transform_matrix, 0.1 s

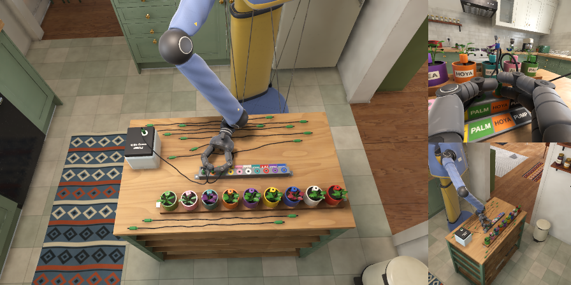R 741 -634 948, 77 -64 -2, -64 -77 1, 1, tips 0 -15 160, 15 5 161, -15 12 162. Base. Camera 1235 -769 2071, -48 15 -87, 37 93 -4
matrix: 0.024 -0.642 0.766 0.741 -0.010 -0.767 -0.642 -0.634 1.000 0.007 -0.025 0.948; gripper: 0.001; thumb: 0.000 -0.015 0.160; index: 0.015 0.005 0.161; middle: -0.015 0.012 0.162
base: 0.000 0.000 0.000

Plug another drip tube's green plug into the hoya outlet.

matrix: 0.024 -0.644 0.765 0.741 -0.008 -0.765 -0.644 -0.635 1.000 0.009 -0.024 0.945; gripper: 0.000; thumb: 0.000 0.010 0.142; index: 0.015 -0.016 0.147; middle: -0.015 -0.010 0.147
